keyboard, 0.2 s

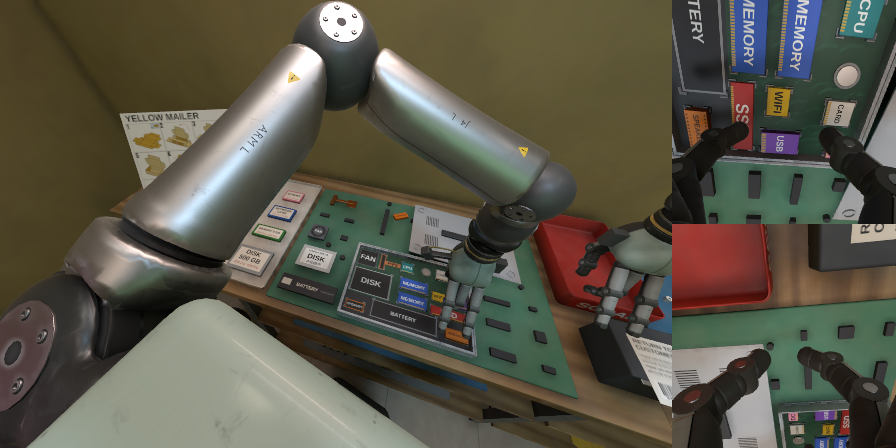R 515 416 224, 0 100 0, -32 0 -95, 21, tips 0 -20 145, 23 102 129, 0 19 147, -23 102 129. L 263 483 239, 2 100 1, 29 -2 96, 57, tips 0 38 145, 23 -102 129, 0 -37 146, -23 -101 131. Base. Head 30 48. Camera 551, 0 74 67, 100 0 0

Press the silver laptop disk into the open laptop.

L> a40 r3 w14
